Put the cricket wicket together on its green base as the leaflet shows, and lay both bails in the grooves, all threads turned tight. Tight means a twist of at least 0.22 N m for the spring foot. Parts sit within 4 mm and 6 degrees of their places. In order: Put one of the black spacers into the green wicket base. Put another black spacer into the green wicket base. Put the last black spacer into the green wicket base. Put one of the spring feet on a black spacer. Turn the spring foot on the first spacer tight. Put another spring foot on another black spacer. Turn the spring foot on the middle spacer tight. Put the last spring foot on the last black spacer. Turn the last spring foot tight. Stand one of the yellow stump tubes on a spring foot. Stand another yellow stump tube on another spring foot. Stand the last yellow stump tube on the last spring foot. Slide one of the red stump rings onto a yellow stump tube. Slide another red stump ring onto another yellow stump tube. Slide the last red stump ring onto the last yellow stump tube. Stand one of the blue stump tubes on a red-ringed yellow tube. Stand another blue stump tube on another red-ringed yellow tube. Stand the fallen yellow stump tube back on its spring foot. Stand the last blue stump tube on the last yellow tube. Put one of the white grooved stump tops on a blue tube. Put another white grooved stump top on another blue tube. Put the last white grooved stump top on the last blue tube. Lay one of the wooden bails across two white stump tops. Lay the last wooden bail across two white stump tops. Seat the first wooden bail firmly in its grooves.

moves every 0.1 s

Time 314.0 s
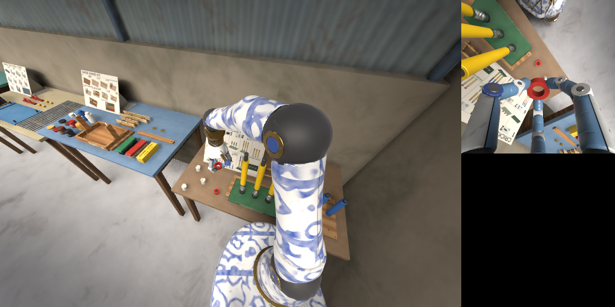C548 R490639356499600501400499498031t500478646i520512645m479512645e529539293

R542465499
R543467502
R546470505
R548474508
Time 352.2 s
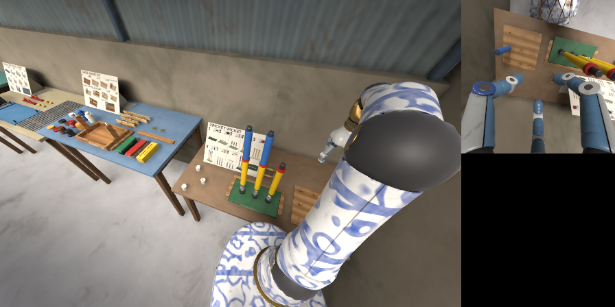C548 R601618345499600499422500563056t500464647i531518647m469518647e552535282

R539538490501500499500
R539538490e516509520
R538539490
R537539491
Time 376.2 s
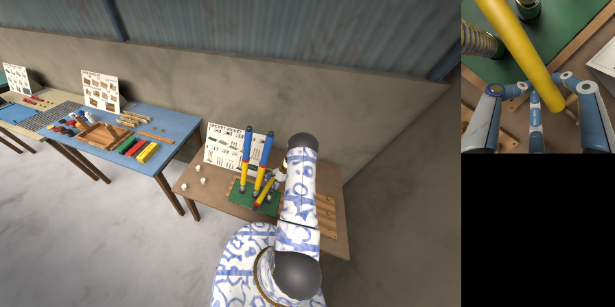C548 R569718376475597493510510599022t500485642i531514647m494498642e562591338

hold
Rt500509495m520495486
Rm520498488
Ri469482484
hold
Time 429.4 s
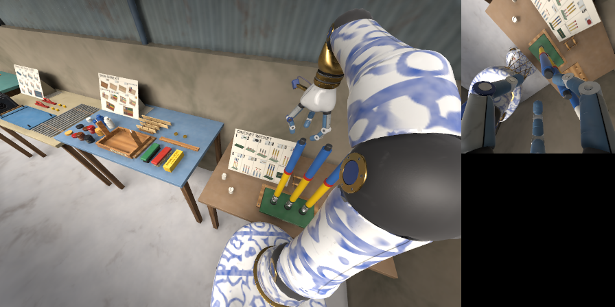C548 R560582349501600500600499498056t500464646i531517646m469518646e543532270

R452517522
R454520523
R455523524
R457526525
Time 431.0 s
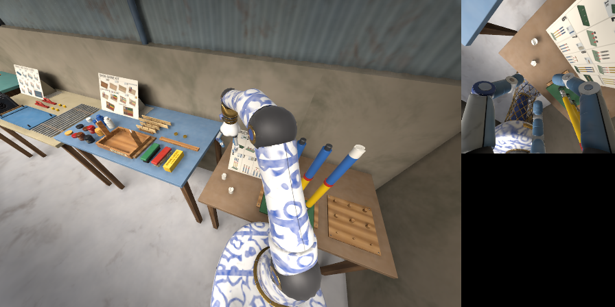C548 R501641387500600499600500498056t500464646i531517646m469518646e523553313

R487552516
R489553514
R490553513
R491554512501500500500
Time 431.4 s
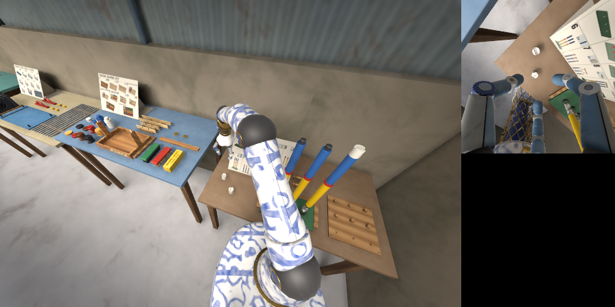C548 R496663393500600499600500498056t500464646i531517646m469518646e518565323

R493555510
R495555508
R496556507
R497556507
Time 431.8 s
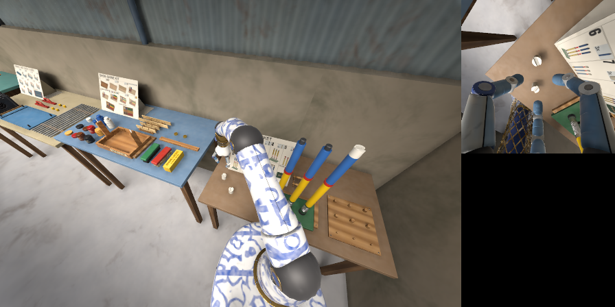C548 R492687396500600499600500497056t500464646i531517646m469518646e514580331

R498555505
R499552503
R501544502
R502532502
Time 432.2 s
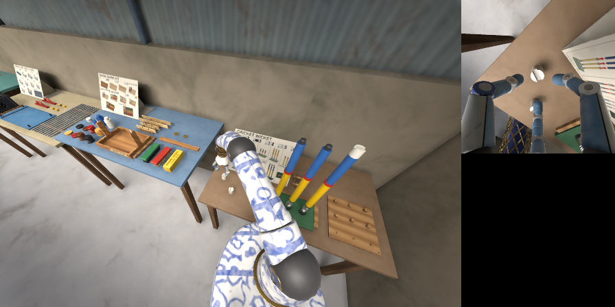C549 R491708397500600499600500497056t500464646i531517646m469518646e512596336

R502518501
R501507500
hold
hold
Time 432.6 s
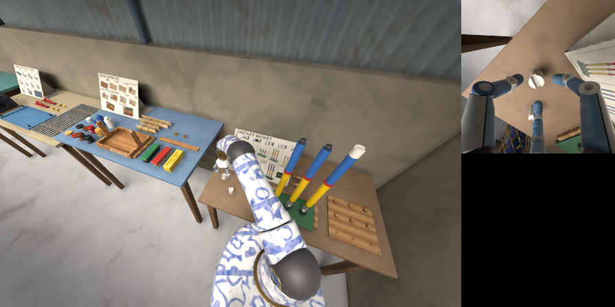C548 R491713397500600500600500497056t500464646i531517646m469518646e511599337

R500508499t500504500i496498500m503498500
R499516497t500505500m504498500
R499520497i496498500
R500519498t500505500i496498500m504498500
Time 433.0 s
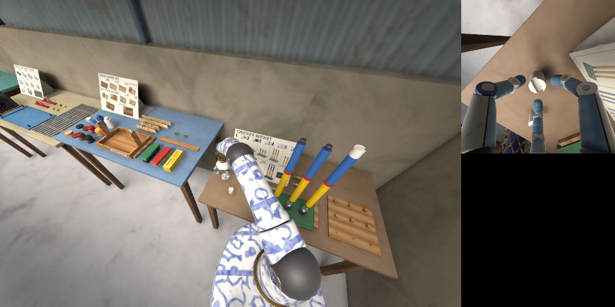C549 R491719397500600500600500498048t500469646i527516646m472516646e511603338

R500516499t500505500i496498500
R500512500t500505500i496498500m503498500
R500507500t500505500i496498500m503498500
R500502500500501500500t500505500i496498500m503498500
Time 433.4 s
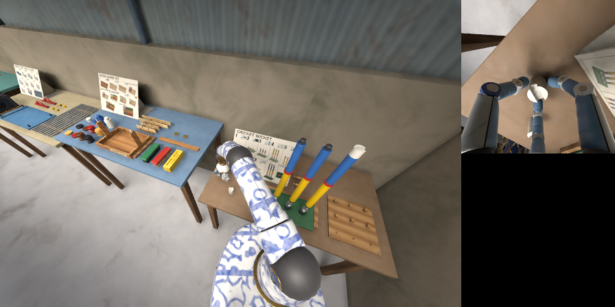C548 R491724396500600500600500498038t500475646i523513646m475514646e511607338

Rt500505500i496498500m503498500
R500500500500500500500t500505500i496497500m503498500
Rt500505500i496497500m503498500
Rt500500501i496497500m501500500
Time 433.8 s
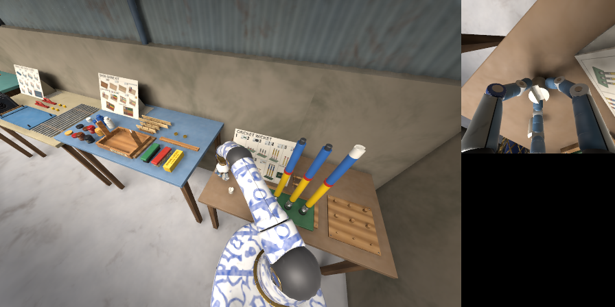C548 R491724397500600500600500497029t500480647i519511647m478513646e511608338

Rt500504498i494497497m506497498
Rt500513493i484491491m516491492
R500499499t500517491i481489488m520489489
R500489500t500515492m519489490
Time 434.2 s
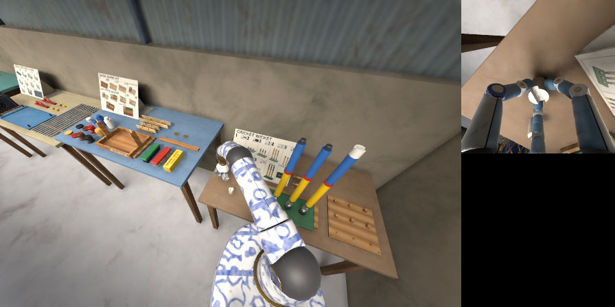C549 R491724396500600500600500497026t500482646i517510646m479512646e511607338

R501477500t500514493i482489490m519489490
R502464499500499500500t500515493m520489490
R503454499500498500500i482489490m520488490
R506447500500498500500t500516492i480488488m522487488e511458492
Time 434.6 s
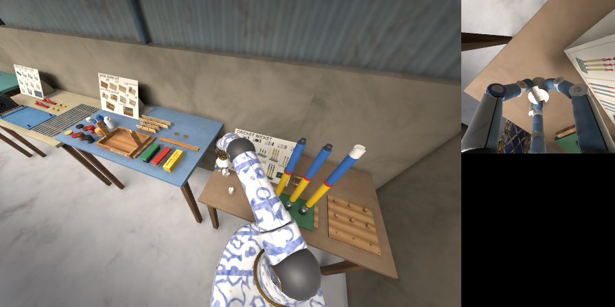C548 R492707396500600501600500499026t500482646i517510646m479512646e511595336

R509445500500498500500t500518490i478487486m524486486e512460492
R512445501499498500500t500520489i475486484m526485484
R515445502499498500500
R518445502499498500500i476485484
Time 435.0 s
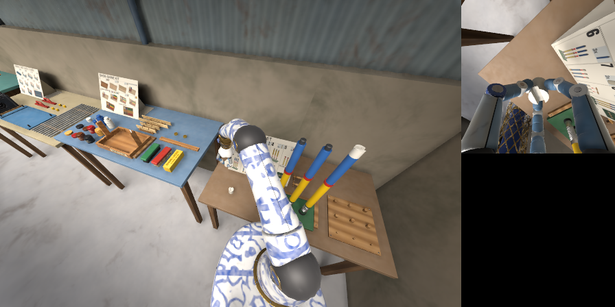C548 R497685397499600501600501502025t500482645i516511645m479511645e517579332

R520446502499498499500
R522447502499497499500
R525448503499497500500
R528450503499498500500
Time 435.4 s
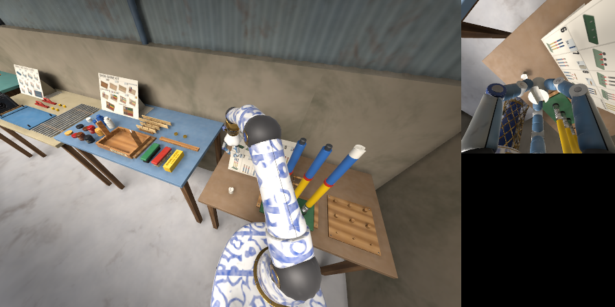C548 R507662398499600501600501505025t500482645i517510645m479511645e523567326

R529451502499498500500
R531452502500497499500
R533453502500497499500
R534455500499498500500
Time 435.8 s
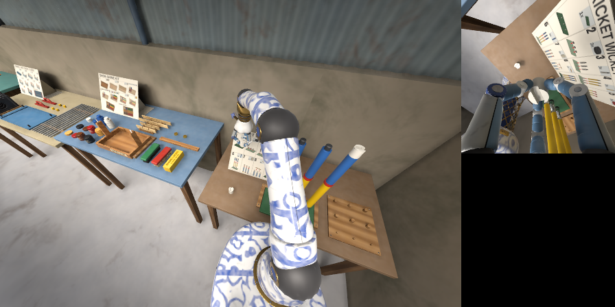C548 R520642399500600501600500509025t500482645i517510645m479511645e530558321

R535456499499498500500
R537457498500497500500
R538458496500497500500
R538460493499497500500
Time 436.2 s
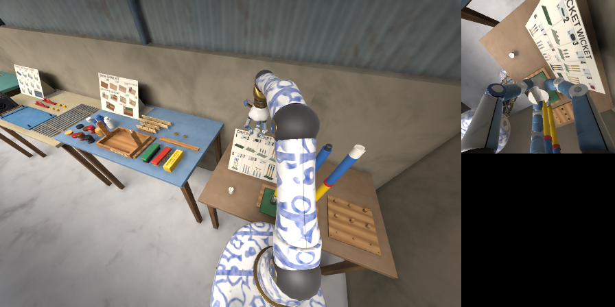C548 R536624398499600501599501513025t500482645i517510645m479511645e537553316

R538461492
R539462489499498499500
R540463485500497499500
R539464481500497500500
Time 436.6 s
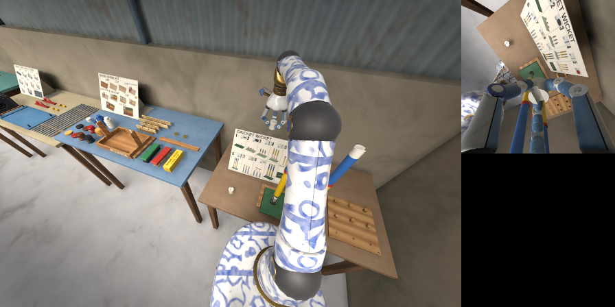C549 R552608392500600501599500517025t500482645i517510645m479511645e543549311

R538466478499498500500
R538467474499498500500
R536469471499497499500
R534472466
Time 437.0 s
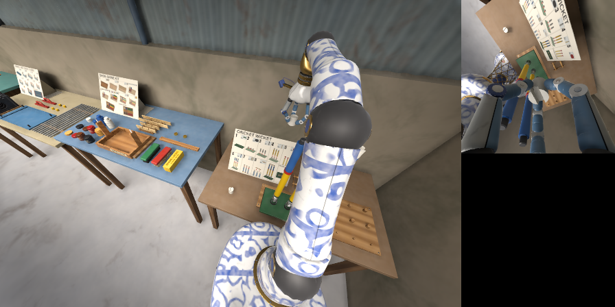C548 R568594381500600501598500521025t500482645i517510645m479511645e549544303

R532475463499498500500
R531476459500498500500m527486484
R529478457500498500500
R526481454499498500500
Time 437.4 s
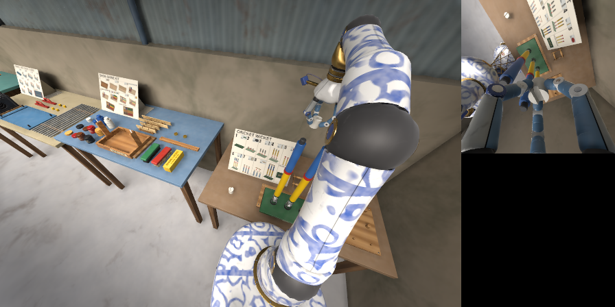C548 R581585364500600501597500524025t500482645i517510645m479512645e551538290

R524484453499498500500
R522487453499498500500
R520491454499498500500
R515497462
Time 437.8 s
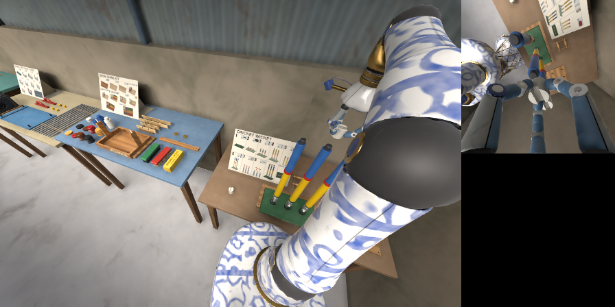C548 R590580344499600501596500526025t500482645i517510645m479512645e549533276

R510502473499499500500
R505503487
hold
hold
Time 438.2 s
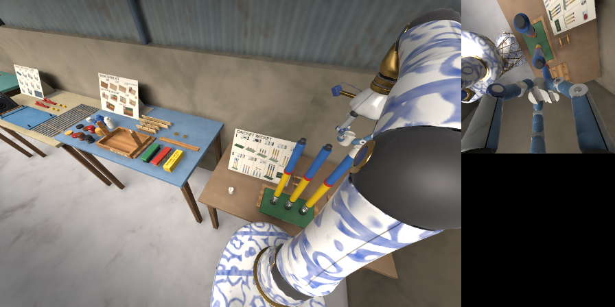C548 R592581339499600500596500527025t500482645i517510645m479512645e548532271

hold
R493503507498500500500
R487508514497499500500
R487513515496499500500
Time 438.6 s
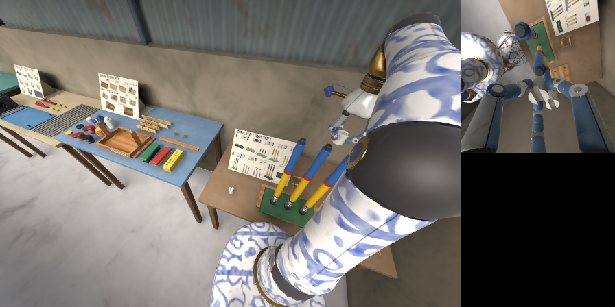C549 R589583342500600497596501528025t500482645i517510645m479512645e548533274

R492515510496499500500
R496514504
R499513501
R500512500
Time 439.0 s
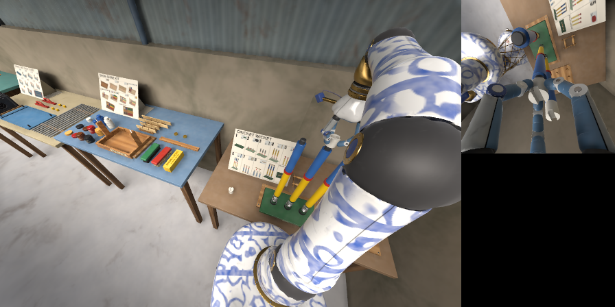C548 R587589344500600494596502528025t500482645i517510645m479512645e549533276

R500512500
R500511500
R500510500
R500506500
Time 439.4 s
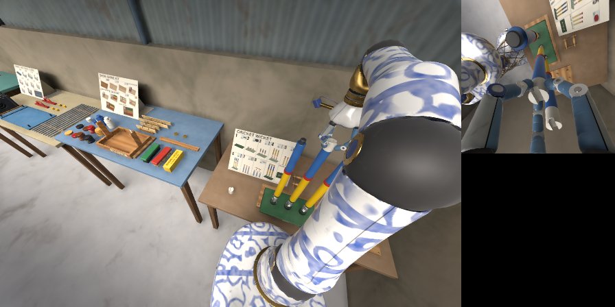C548 R587594344499600494596502528025t500482645i517510645m479512645e548533276

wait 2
R500500500t500510496i487492494m514492494
Rt500499500i499500500m501500500
Ri501500500m499500500
R500500500t500499500i501501500m499501500
Rt500499500i501501500m499501500
Rt500498500i502501500m498501500
Rt500488500i509505500m492505500
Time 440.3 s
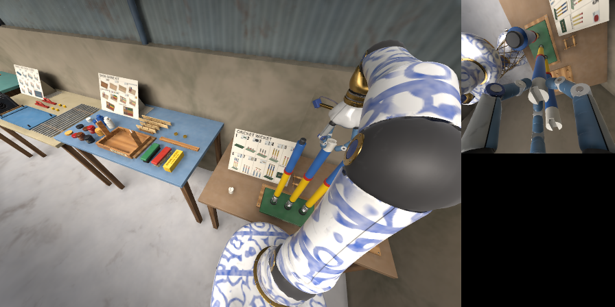C548 R587593344500600494596502528031t500479646i519512646m476513646e548533276

Rt500486500i511506500m489506500
Rm492505500
Rt500494500m497502500
Ri503501500m501500500
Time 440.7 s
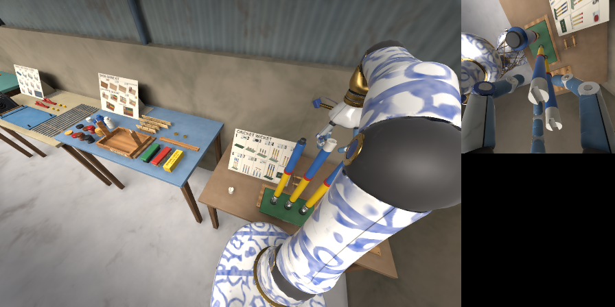C548 R587593344500600494596502528055t500465646i529517646m467519646e548533276

R500492500502500500500
R500481500505500500500
R499472501505500500500
R498470504
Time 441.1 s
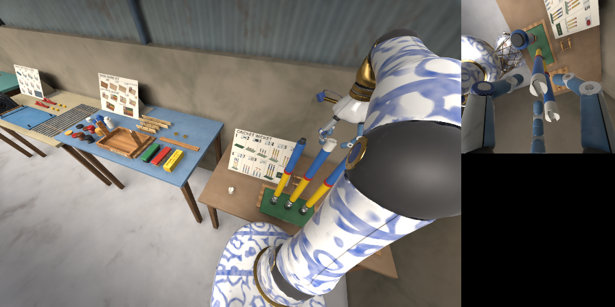C548 R587586344500600500596501528056t500464646i531518646m469518646e548533274

R493476516
R486486529500500500500
R480497540
R476507546
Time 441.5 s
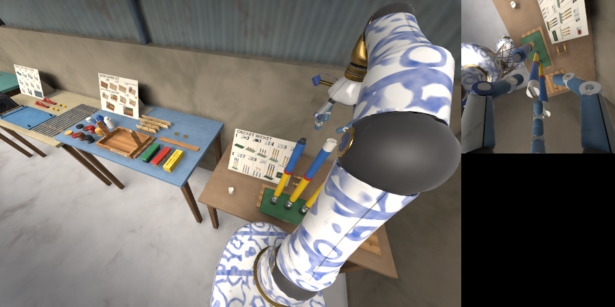C548 R582580355500600500596500528056t500464646i531518646m469518646e549535282

R472516547
R469521544
R467526539
R466530534
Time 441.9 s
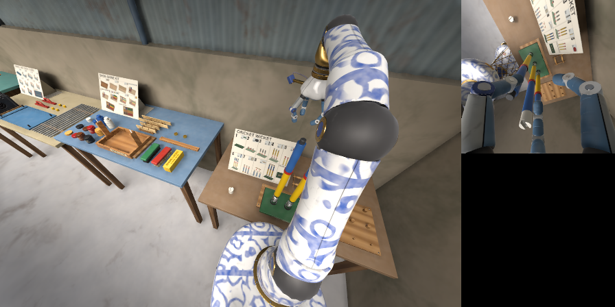C548 R569588373500600499596500528056t500464646i531518646m469518646e549540296

R464535529
R462537524
R462540517
R462542511
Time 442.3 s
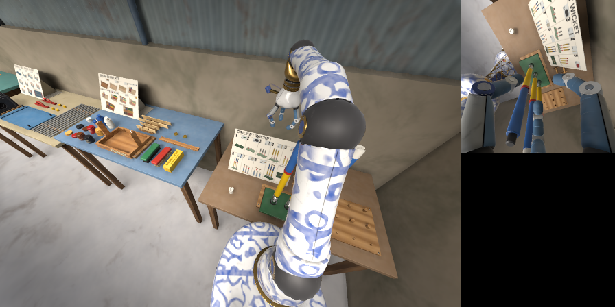C549 R554603383500600499596500528056t500464646i531518646m469518646e545543303

R462543506e492502504
R463543502
R465545498
R465545495
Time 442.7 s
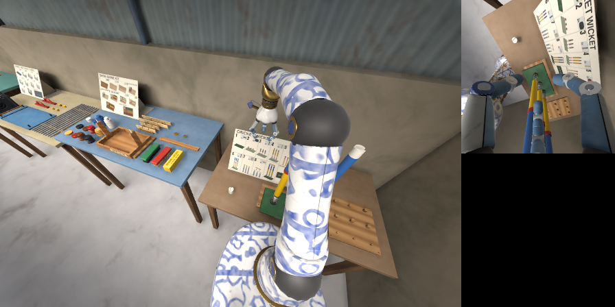C548 R538622385500600500596500528056t500464646i531518646m469518646e540544305

R467546493
R469546492
R471547490
R472548489
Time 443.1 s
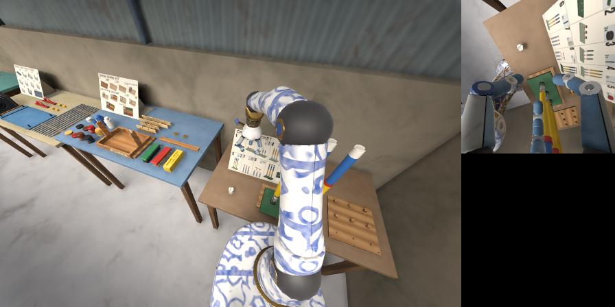C548 R524642381500600500596500529056t500464646i531518646m469518646e536546307

R474548489
R476549489
R477551489
R479551490
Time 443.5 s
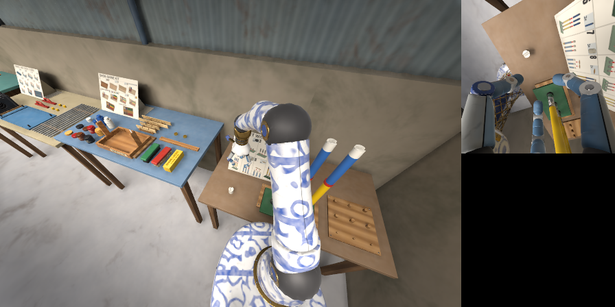C548 R514663376500600500596500529056t500464646i531518646m469518646e530551313

R482552491
R484553491
R487554493
R489555494501500500500
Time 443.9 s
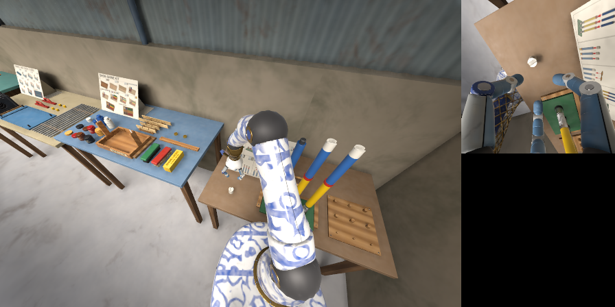C548 R507686373500600500596500529056t500464646i531518646m469518646e523562322

R492554495
R494553496e491535522
R496545498e495532518
R498534500
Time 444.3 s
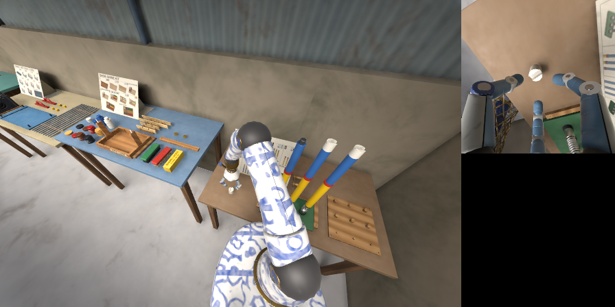C549 R504708371500600500596500528056t500464646i531518646m469518646e519576331

R499519500
R500507500
R501501500500500500500
hold
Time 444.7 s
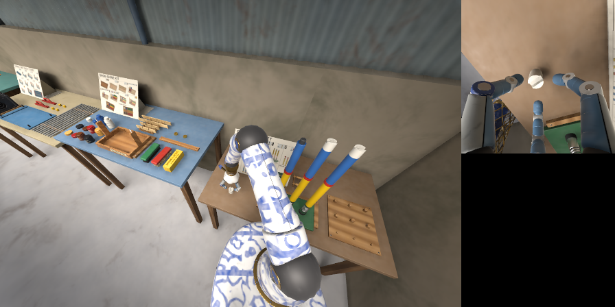C548 R504713371500600500596500528056t500464646i531518646m469518646e518580333

hold
R499508498
R498516497t500504501i496498501m503498501
R498519497
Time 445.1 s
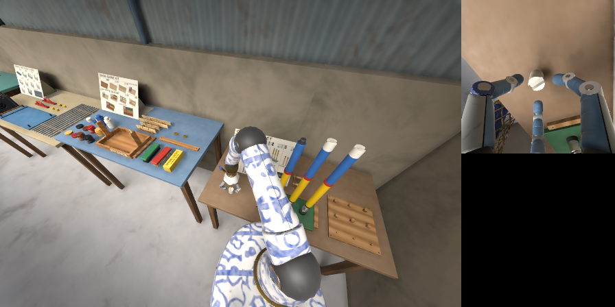C548 R503716370500600500596500528055t500465646i531517646m469518646e517582334

R499517498t500504500m504498500
R500514499t500506500i495497500m505497500
R500512499t500506500i495497500m505497500
R500507500t500505500i495497500m504497500
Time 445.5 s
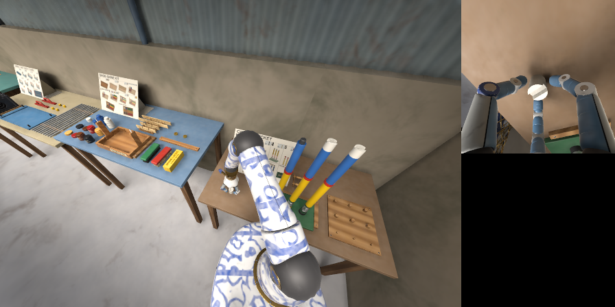C548 R503723370500600500596500528042t500472647i525514647m474515647e516587335

Rt500506500i495497500m505497500
R500500500t500506500i495497500m505497500
Rt500505500i495497500m505497500
R500500500t500506500i495497500m505497500
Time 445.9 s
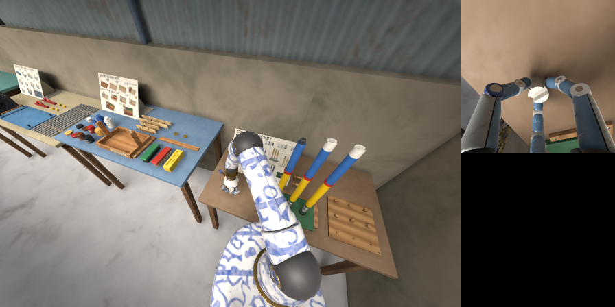C548 R503724370500600500596500528030t500478647i520511647m479512647e516588336

Rt500502499i498499499m502499499
Rt500510496i488493494m512493494
Rt500517491i478487487m522487487
R500498500t500523488i472484481m528484482
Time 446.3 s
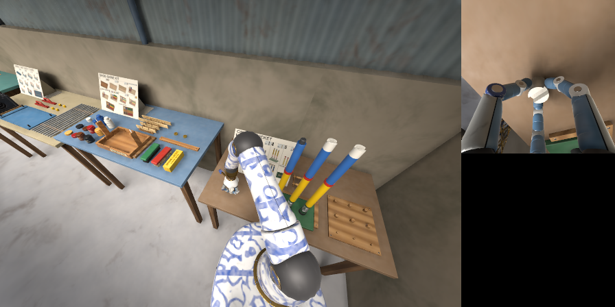C548 R503724370500600500596500528026t500480646i518510647m481511646e516588336

R500489500500499500500t500522488
R501478500500498500500i473485482
R502465500500496500500t500521489m526484483
R502455500500493500500
